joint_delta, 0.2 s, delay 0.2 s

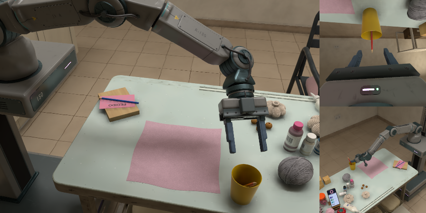R joints 6 70 12 51 -74 64 -70, 800 -191 153, 22 -78 -59, 96 27 1, 65. Torso joints 521. Camera 692 -731 673, -16 77 -61, 98 20 0

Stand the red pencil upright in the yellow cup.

R488437506527524534472505
